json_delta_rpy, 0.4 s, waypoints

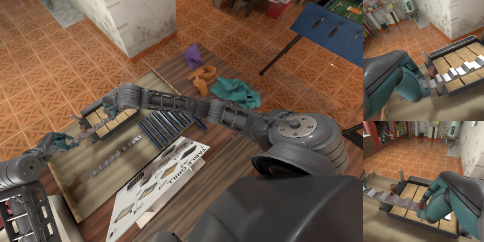R 602 -25 1013, 6 49 -87, 99 -14 -1, 5, tips 15 33 124, 17 61 125, 7 45 63, -10 43 56. L 625 153 1011, -3 -25 -97, -99 12 -1, 5, tips 16 -33 124, 15 -61 125, 7 -45 63, -10 -43 55. Base. Head -50 68. Camera 196 -44 1558, 24 -29 -93, -77 -64 0

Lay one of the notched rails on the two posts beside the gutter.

{"right": {"position": {"x": 118.1, "y": -84.3, "z": 10.2}, "rotation": {"roll": 0.1, "pitch": -0.1, "yaw": 0.1}, "grip": 0.00, "thumb": {"thumb_x": 4.0, "thumb_y": 28.0, "thumb_z": -12.0}, "index": {"index_x": 3.6, "index_y": -28.3, "index_z": -13.2}, "middle": {"middle_x": 0.0, "middle_y": 0.1, "middle_z": 0.0}, "ring": {"ring_x": 0.0, "ring_y": -0.5, "ring_z": 0.0}}, "left": {"position": {"x": 118.6, "y": -83.6, "z": 9.4}, "rotation": {"roll": 0.0, "pitch": -0.1, "yaw": 0.0}, "grip": 0.00, "thumb": {"thumb_x": 3.0, "thumb_y": -29.0, "thumb_z": -12.0}, "index": {"index_x": 6.0, "index_y": 29.1, "index_z": -14.0}, "middle": {"middle_x": 0.0, "middle_y": 0.0, "middle_z": -0.1}, "ring": {"ring_x": 0.0, "ring_y": 0.4, "ring_z": 0.2}}}
